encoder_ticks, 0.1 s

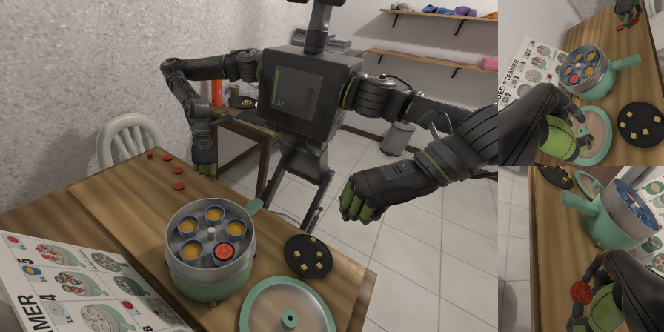R joints 65 66 -87 134 56 -46 19, 341 -143 881, 1 0 -100, 57 82 1, 17, tips 17 24 106, 17 69 108, 6 44 67, -10 41 60, -22 40 55. L joints 92 81 -77 110 114 -71 -32, 407 311 1068, 1 0 -100, -50 86 -1, 9, tips 15 -29 124, 15 -64 125, 6 -43 75, -10 -40 66, -21 -39 59. Torso joints 426. Base. Camera 772 302 1378, -67 -45 -59, -60 80 8
2782,2804,1053,3575,2691,1521,2263,17,17,24,106,17,69,108,6,44,67,-10,41,60,-22,40,55,3095,2974,1171,3298,3346,1237,1687,9,15,-29,124,15,-64,125,6,-43,75,-10,-40,66,-21,-39,59,426,0,0,2048

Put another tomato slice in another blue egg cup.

2866,2733,1072,3524,2809,1476,2221,16,16,25,105,17,66,107,6,44,67,-10,41,60,-21,40,55,3094,2974,1170,3298,3345,1238,1686,9,15,-30,124,15,-64,126,6,-43,75,-10,-40,67,-22,-39,59,426,0,0,2048
